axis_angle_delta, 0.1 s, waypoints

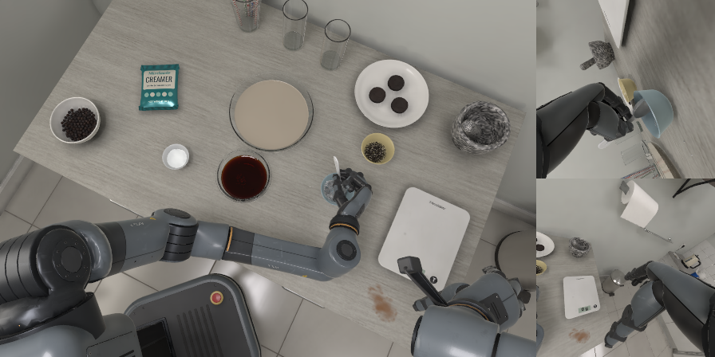R 619 3 406, 0 0 -100, 100 0 0, 96, tips 17 -13 122, 29 106 123, 6 107 125, -18 107 121. L 594 285 76, -8 90 -42, -100 -6 7, 0, tips 17 -40 123, 24 -56 124, 6 -53 122, -14 -43 57. Camera 364 108 1053, 6 23 -97, 95 -32 -1

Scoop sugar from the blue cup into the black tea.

right position: 0.0 0.1 0.0
left position: -0.8 -0.1 -0.1; rotation: -0.14 0.99 0.01 5.3; thumb: 0.2 -1.2 -0.4; index: -0.1 0.7 -0.3; middle: 0.0 0.6 -0.3; ring: 0.0 0.0 0.0
